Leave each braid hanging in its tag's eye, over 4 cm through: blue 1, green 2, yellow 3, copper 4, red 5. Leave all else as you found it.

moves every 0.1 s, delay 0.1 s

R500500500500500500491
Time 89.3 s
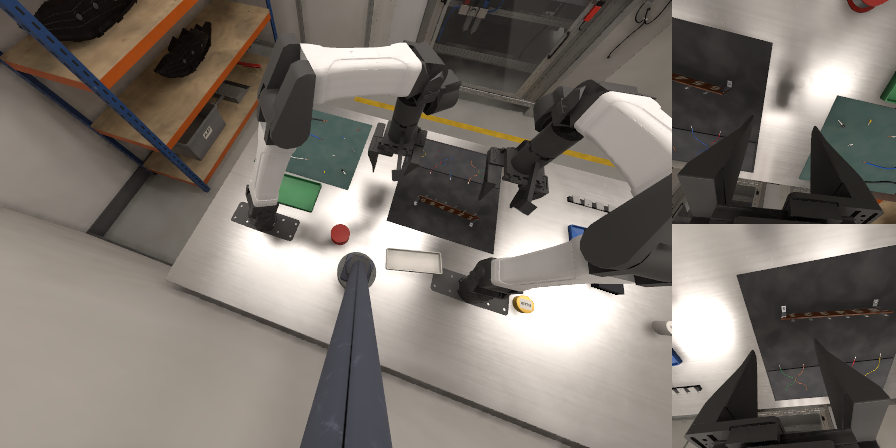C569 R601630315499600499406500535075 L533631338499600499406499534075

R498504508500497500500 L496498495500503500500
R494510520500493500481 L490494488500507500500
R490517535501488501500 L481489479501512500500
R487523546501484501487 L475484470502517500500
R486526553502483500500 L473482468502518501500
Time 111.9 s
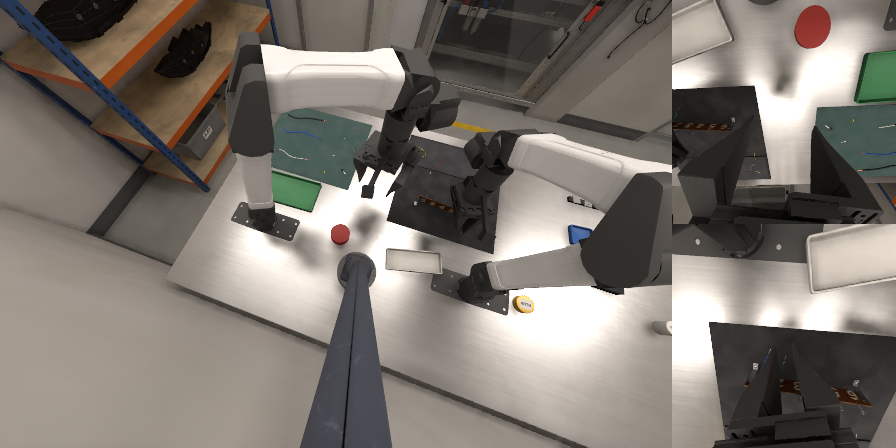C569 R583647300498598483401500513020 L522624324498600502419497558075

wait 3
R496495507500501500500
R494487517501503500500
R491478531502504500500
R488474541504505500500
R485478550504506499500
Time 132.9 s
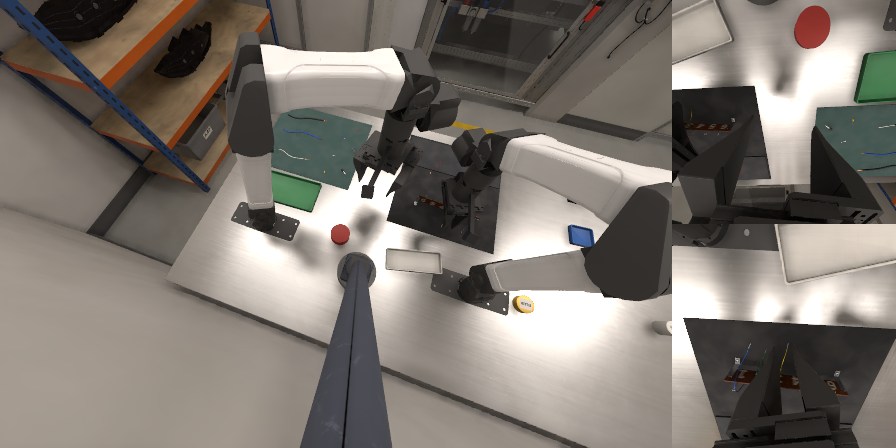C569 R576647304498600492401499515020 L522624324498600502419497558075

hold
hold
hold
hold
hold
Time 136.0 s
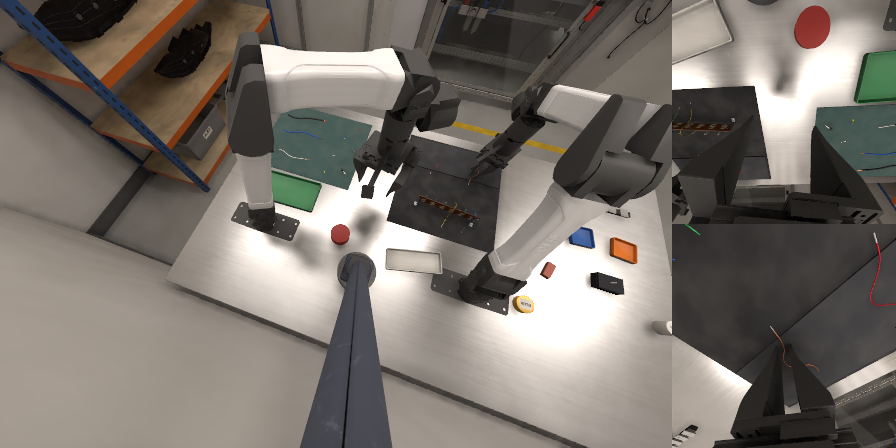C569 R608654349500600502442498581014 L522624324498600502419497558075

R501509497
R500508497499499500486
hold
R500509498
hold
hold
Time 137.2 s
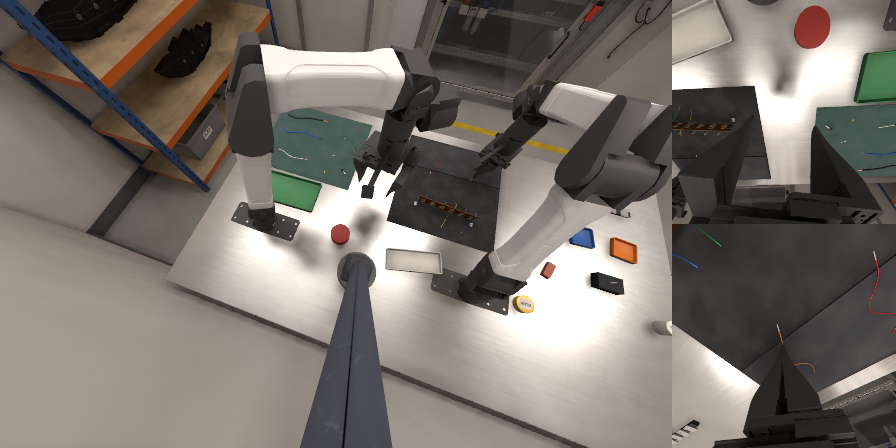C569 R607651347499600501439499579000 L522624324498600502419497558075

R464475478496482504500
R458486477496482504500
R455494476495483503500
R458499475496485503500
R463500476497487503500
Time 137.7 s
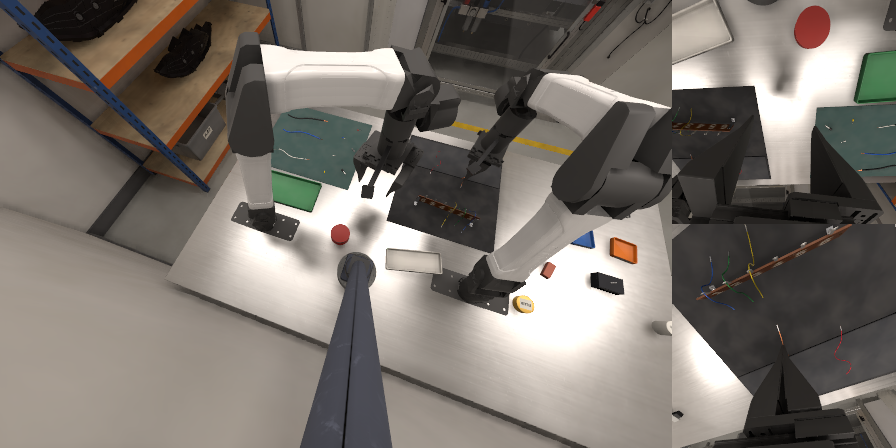C569 R590642338494600494420499560000 L522624324498600502419497558075

R472501477498491502500
R481502480499494501500
R489502486
R494502491
hold
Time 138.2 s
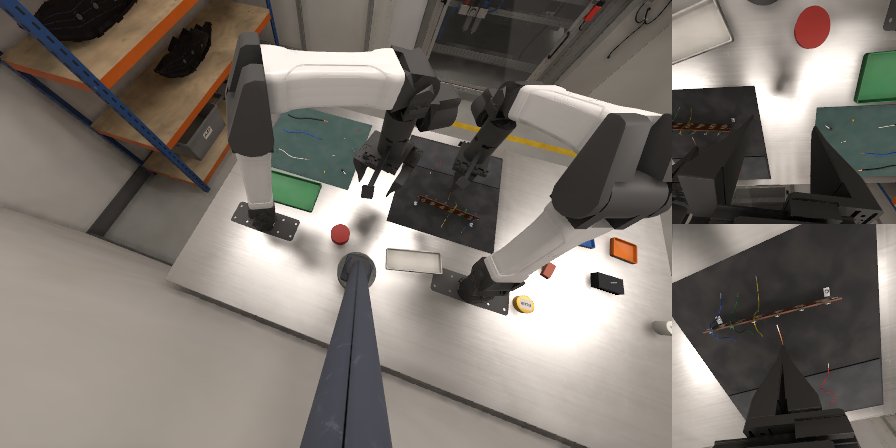C569 R581643330493599491414499551000 L522624324498600502419497558075

hold
hold
R496500499501501500500
R495500498501503500500
hold
hold
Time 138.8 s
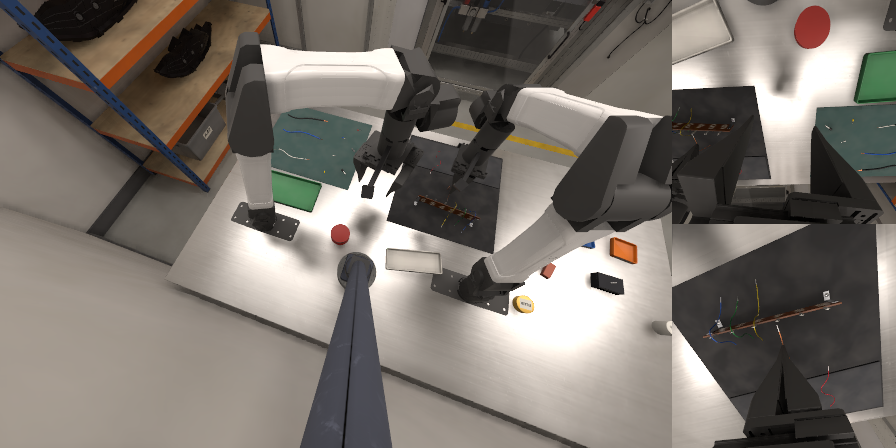C569 R580643329493599491414499551000 L522624324498600502419497558075

hold
hold
R498500499
R497500498
R497500497500500500500
hold
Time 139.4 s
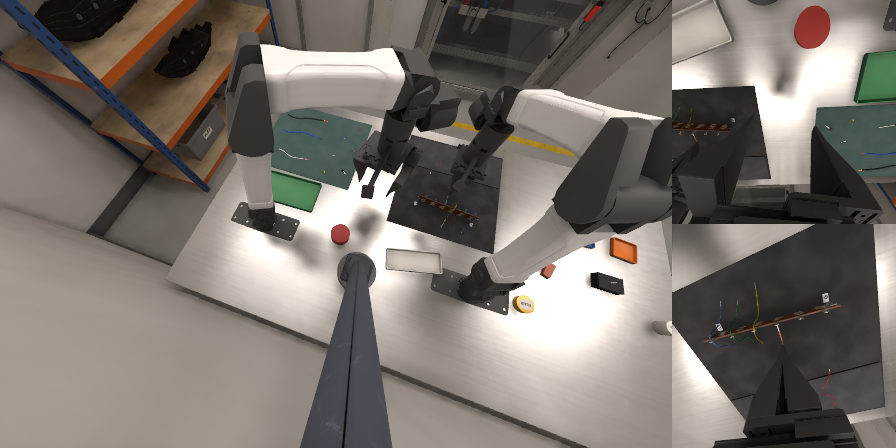C569 R579643328493599491415499553000 L522624324498600502419497558075

hold
hold
R497500496
R496500492
R495500488
R495499487
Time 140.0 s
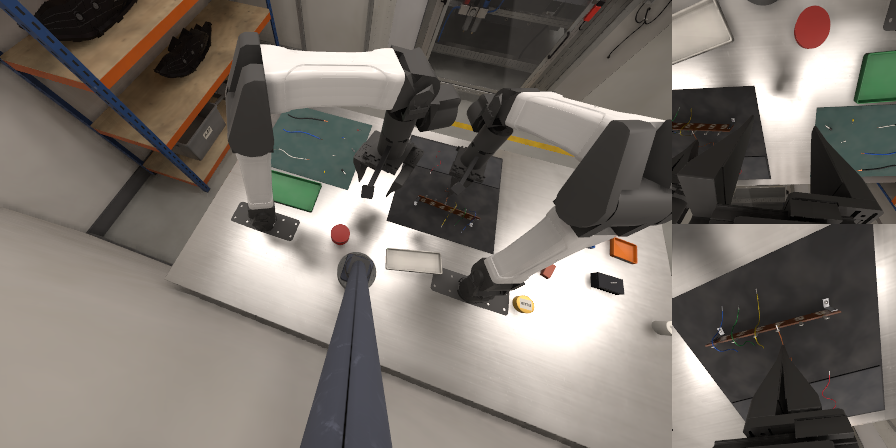C569 R578643326493599491415499553000 L522624324498600502419497558075

R495499489
R496500493500500500524
hold
R498500498
hold
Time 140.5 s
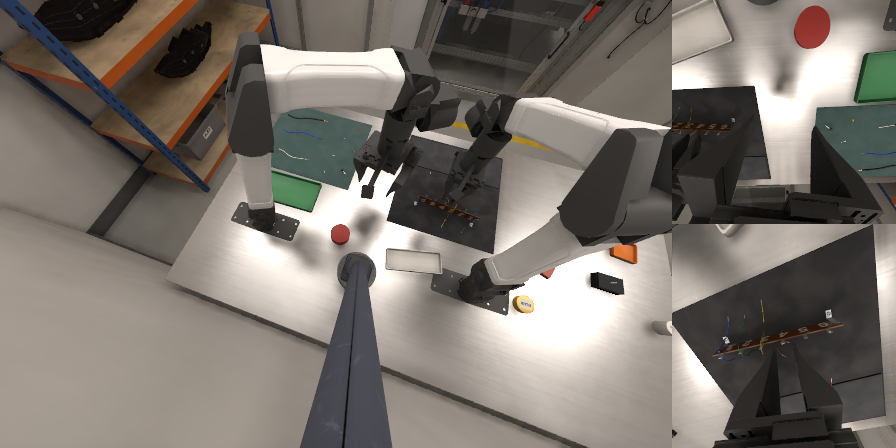C569 R577643323494599490415500553024 L522624324498600502419497558075

hold
hold
hold
hold
hold
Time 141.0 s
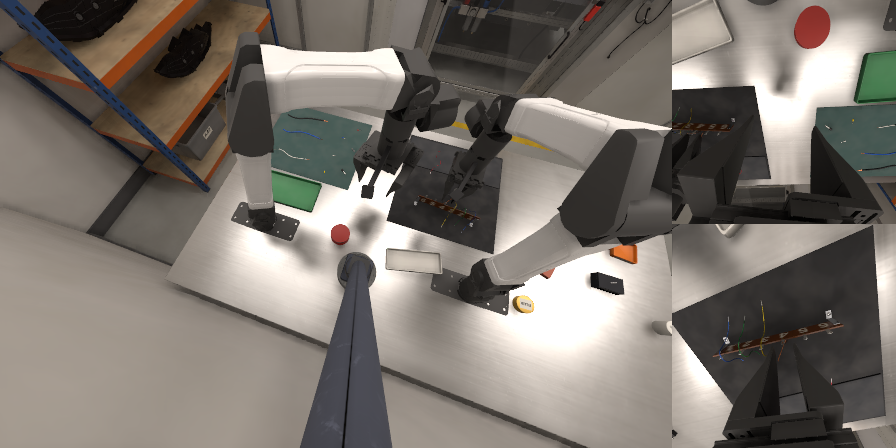C569 R577643323493599490415500553024 L522624324498600502419497558075

hold
R495499493502500500500
R492498487
R492498486503500499500
R494498490
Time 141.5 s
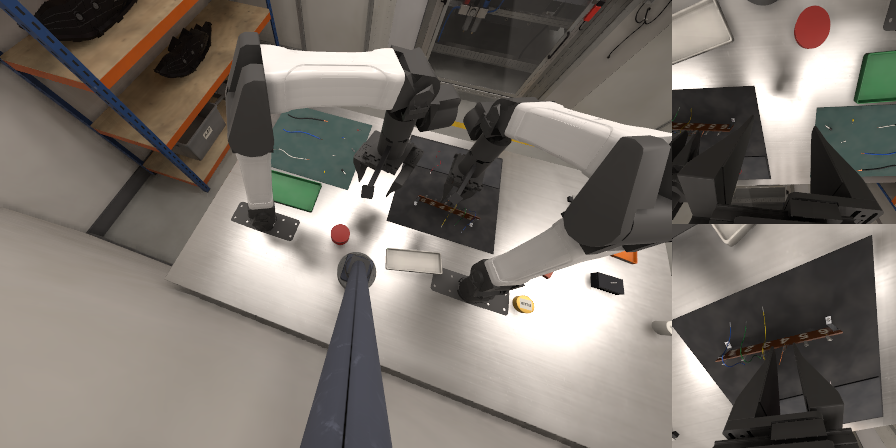C569 R575643320494599491415499553024 L522624324498600502419497558075

R496499494
hold
hold
R500500500501500500476
hold
hold
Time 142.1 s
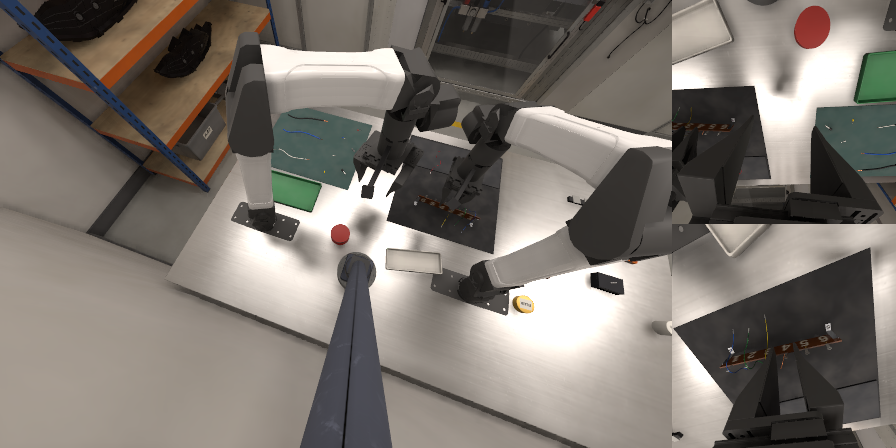C569 R574643318494600493415499553024 L522624324498600502419497558075

hold
R499500500
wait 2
R496501493
R493502485
R490505475
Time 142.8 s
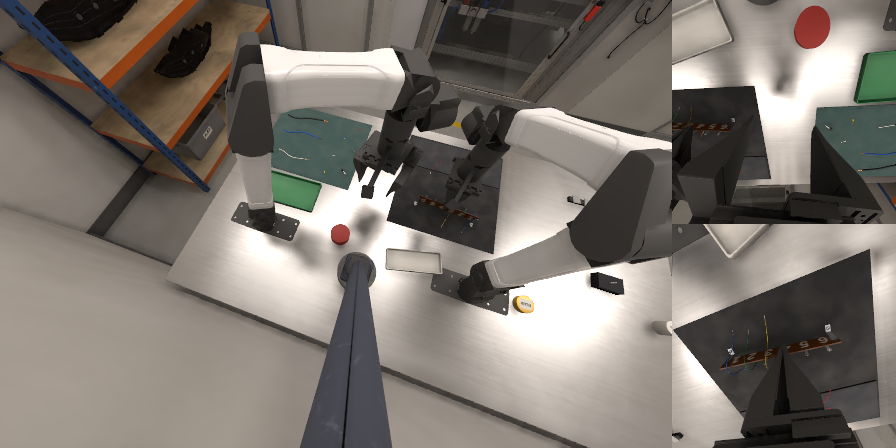C569 R574643318494600493415499553001 L522624324498600502419497558075

R489509471500501501500
R490510475
R493510482500500500519
R496506491500500500500
hold
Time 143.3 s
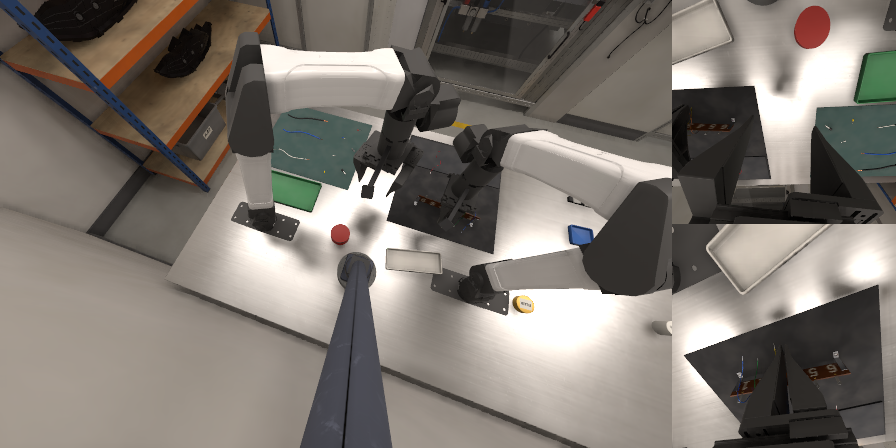C569 R570646307494600493415498553015 L522624324498600502419497558075

hold
hold
hold
hold
hold
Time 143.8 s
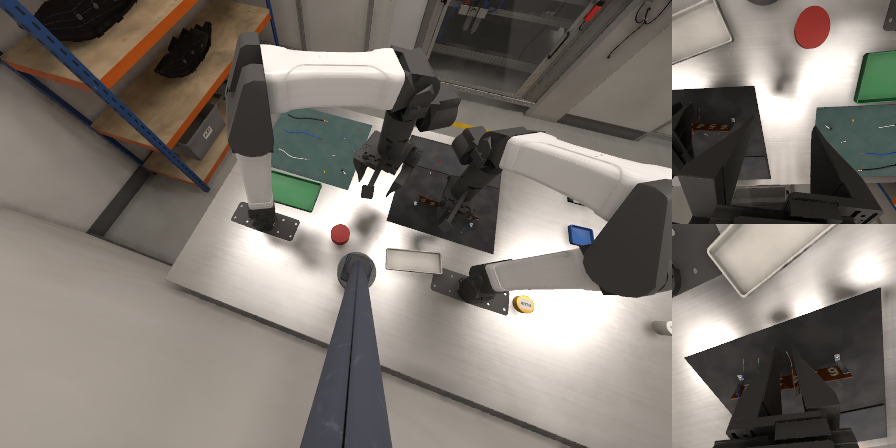C569 R570646307494600492415499553020 L522624324498600502419497558075

hold
hold
hold
hold
hold
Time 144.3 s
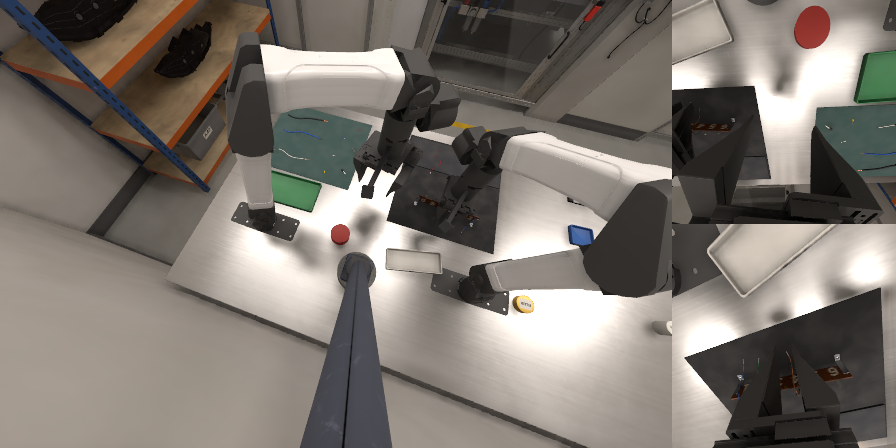C569 R570646307494600492415499553020 L522624324498600502419497558075

hold
hold
hold
hold
hold
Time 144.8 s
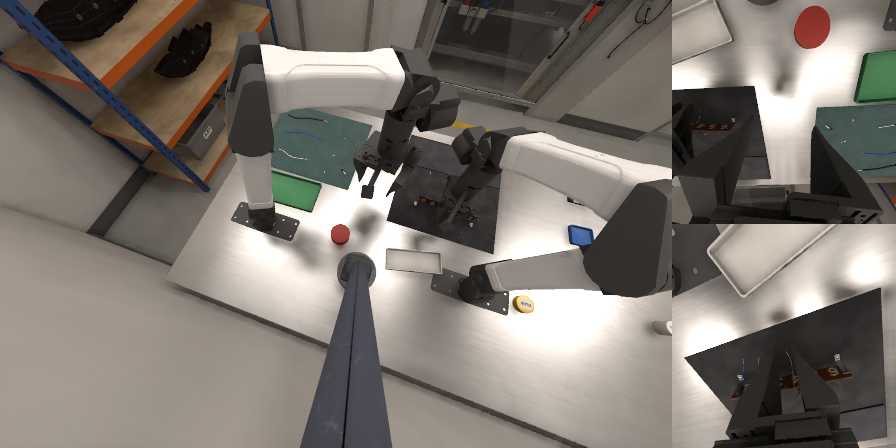C569 R570646307494600492415499553020 L522624324498600502419497558075

R501494506501502500500
R503486515501505499500
R505476528501508499500
R508472540501511498500
R510479548501514498500
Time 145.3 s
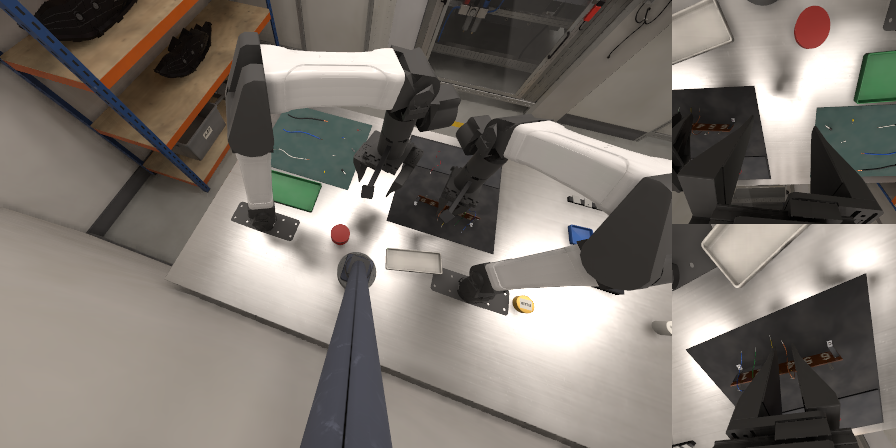C569 R571641312494600494419499558020 L522624324498600502419497558075

R510489552502515498500
R511501555502516498500
R511509555502516498500
R512517555502516498500
R512523554502515498500
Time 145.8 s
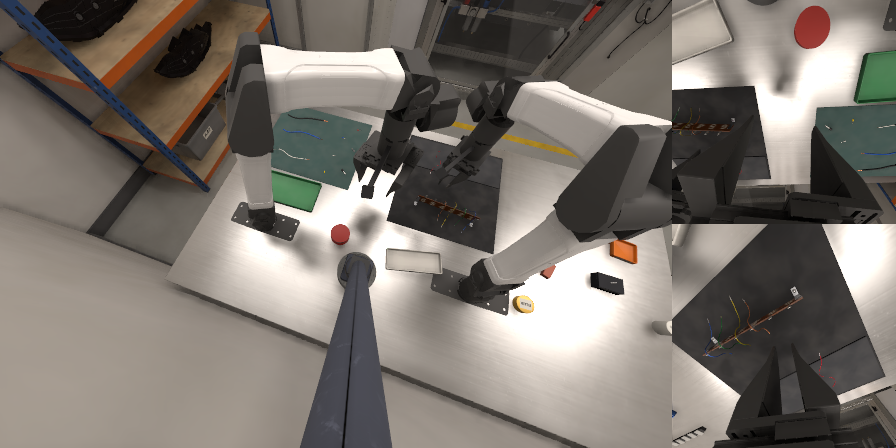C569 R575639335496600498433499575020 L522624324498600502419497558075

R511526553502515498500
R510526551502515498500
R509523544502513498500
R508519535501510498500
R506512522
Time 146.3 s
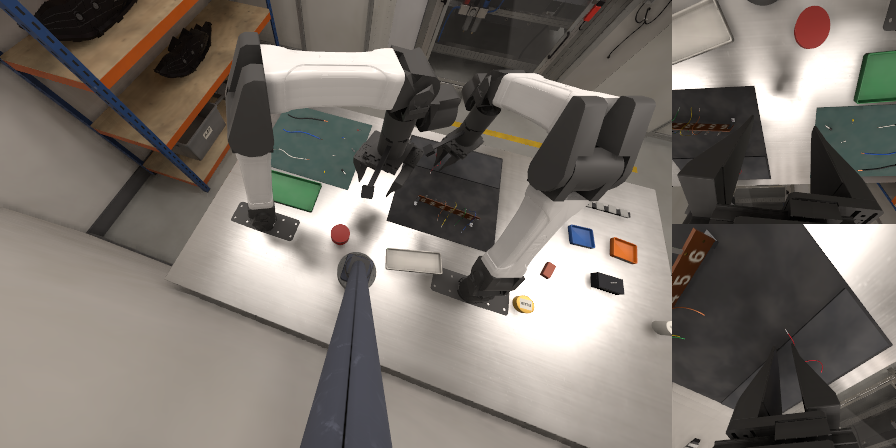C569 R579649356498600502450497587020 L522624324498600502419497558075

R503506512500503499500
hold
hold
R500508498499499500494
R497513496499497500500
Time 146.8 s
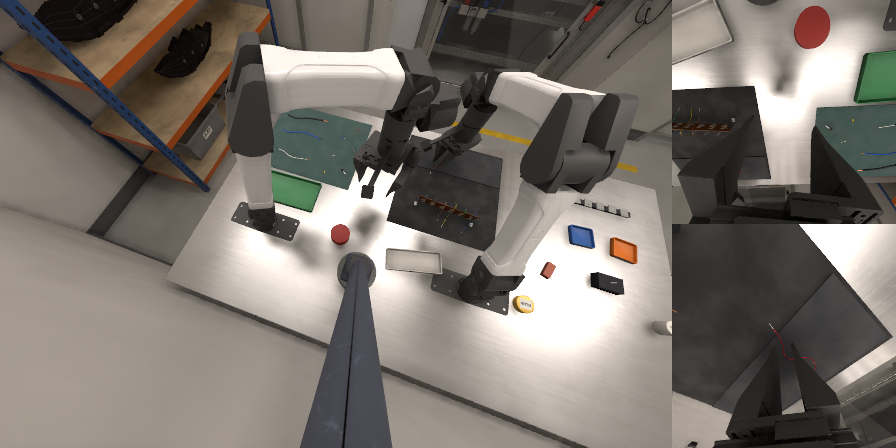C569 R580651360499600502453498588020 L522624324498600502419497558075

R499516495499497500500
R500514496
R500510497
hold
R499509497498499499500
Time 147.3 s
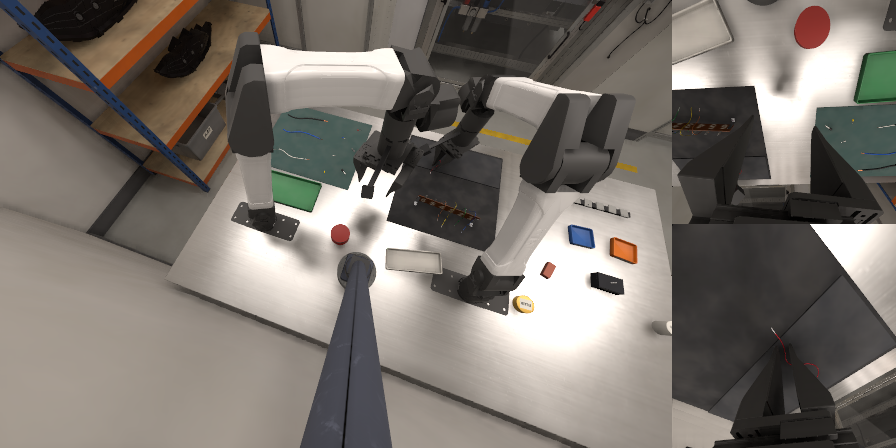C569 R580654359499600502451497587014 L522624324498600502419497558075

R499509497498499499486
hold
hold
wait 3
R497495498500498500500
R496481496500495501500
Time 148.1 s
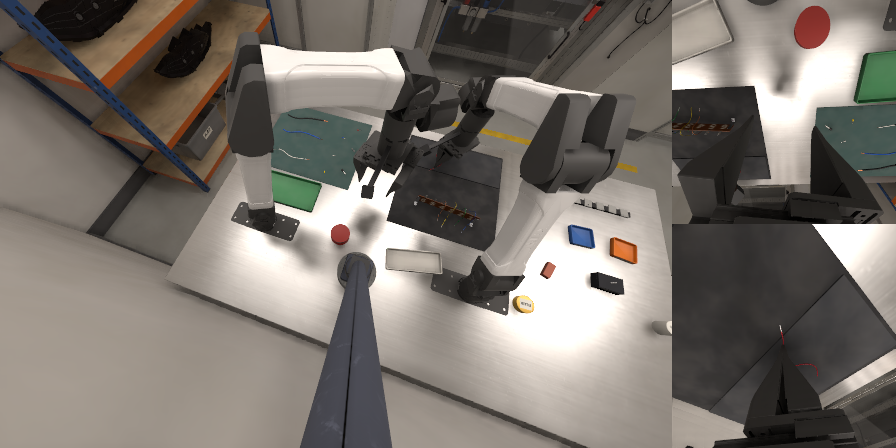C569 R579654359499600502451498587000 L522624324498600502419497558075

R494471491500489502500
R492467486500484503500
R492472478499481503500
R494480472497480503500
R497488468496479503500
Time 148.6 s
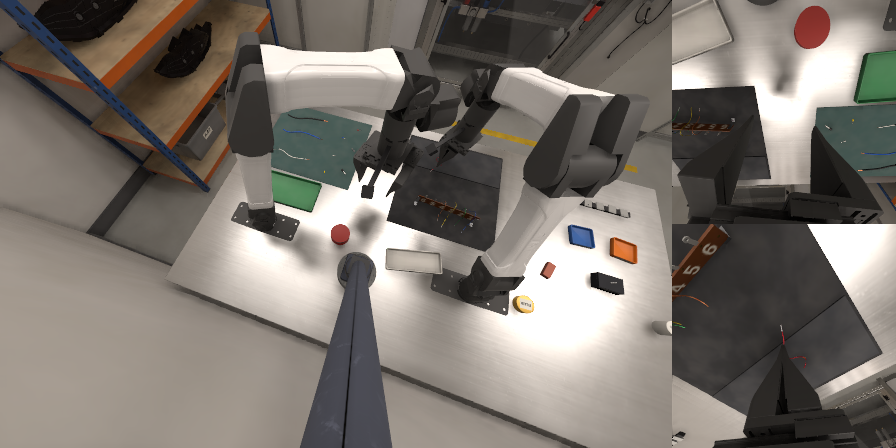C569 R577645354496600500437498578000 L522624324498600502419497558075

R498493466496479503500
R497497464497479503500
R495499464498480503500
R494500467498484502500
R493501472499489502500
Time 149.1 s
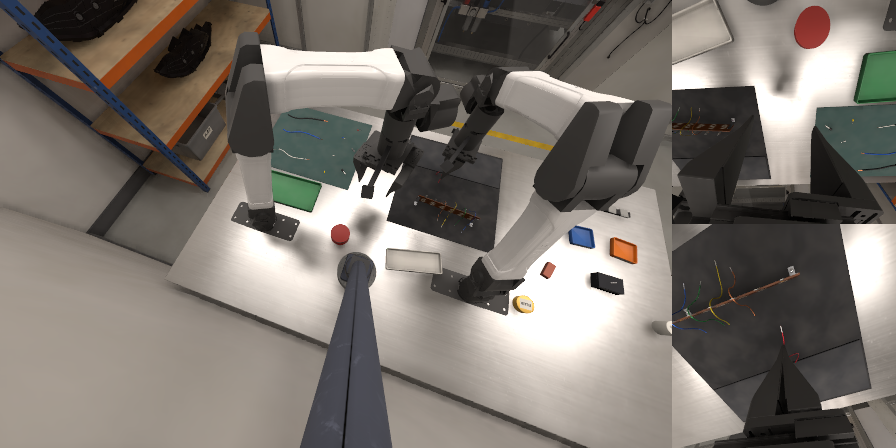C569 R576642341494600494419499558000 L522624324498600502419497558075

R494501481
R495500489500498501500
hold
hold
hold
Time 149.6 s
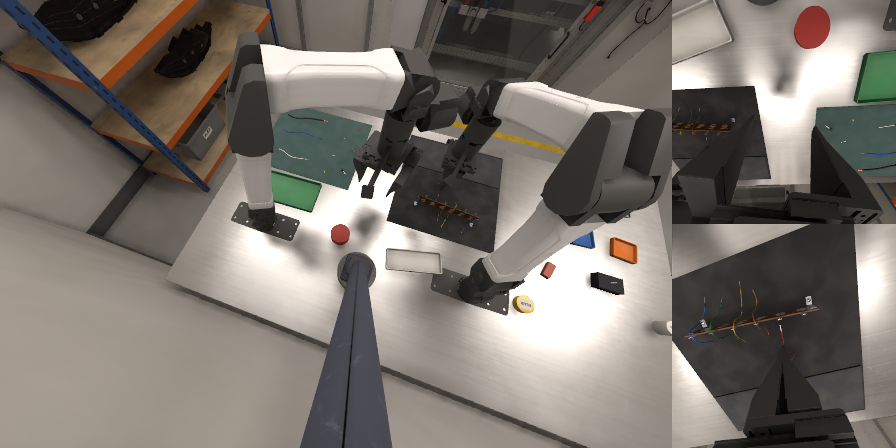C569 R574643332493599491412498548000 L522624324498600502419497558075

R497501498500500500500
R496502497
R497501497
hold
hold
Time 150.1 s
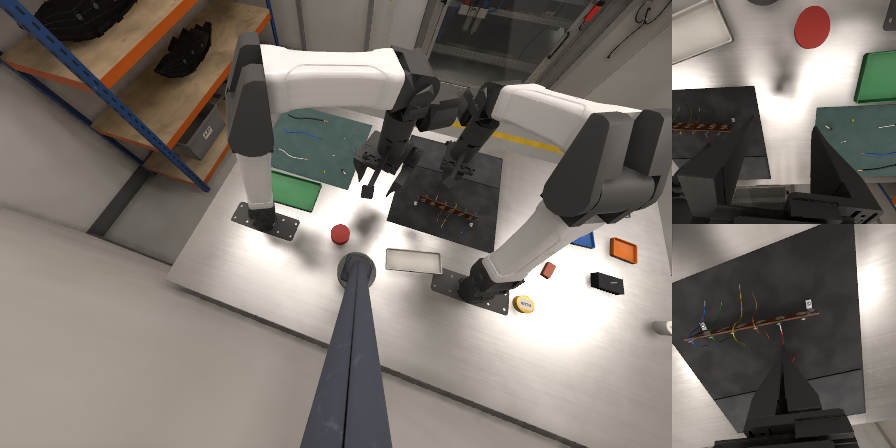C569 R573643331493599490412499548000 L522624324498600502419497558075

hold
R499499499
hold
R499499499
R498500498
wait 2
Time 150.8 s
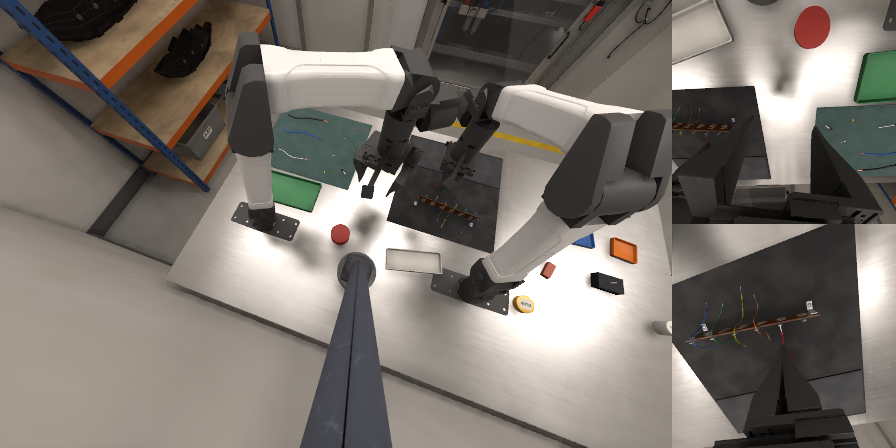C569 R573643331493599490412499548000 L522624324498600502419497558075

hold
R497499496
R495499492
R494499489
R493499489
R494499491
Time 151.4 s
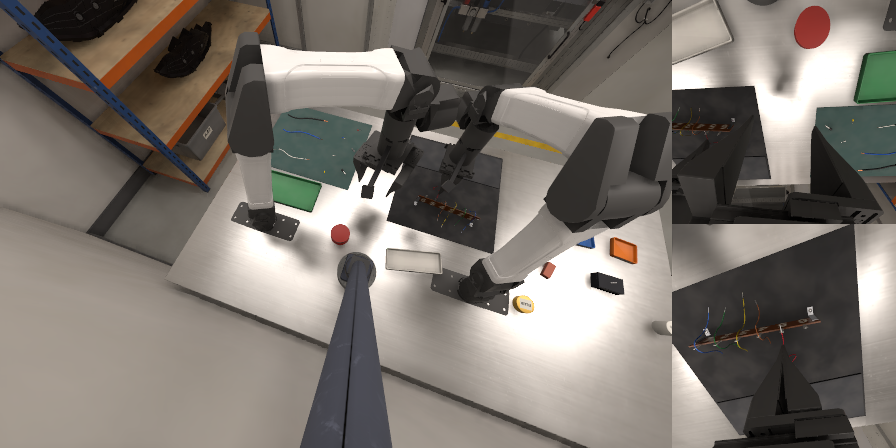C569 R572643328493599490412499548000 L522624324498600502419497558075

R496499493501500500524
hold
hold
R499500500500500500500
hold
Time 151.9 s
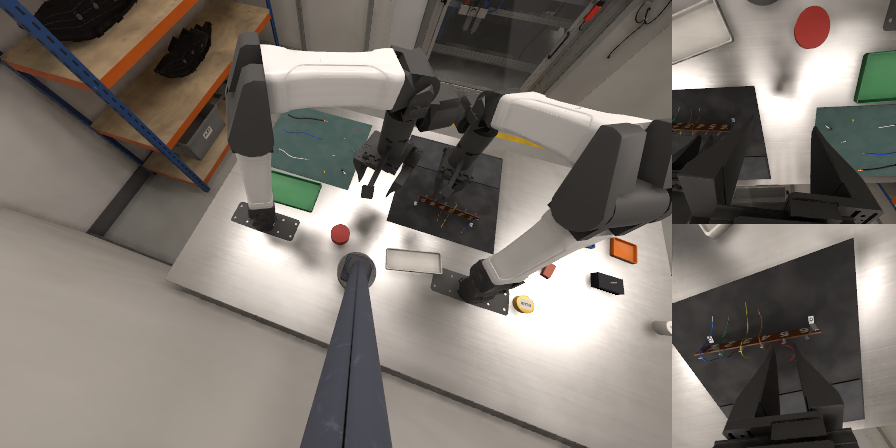C569 R571643326494599491412499548024 L522624324498600502419497558075

hold
hold
hold
R495499493501500499500
R492499487502500499500
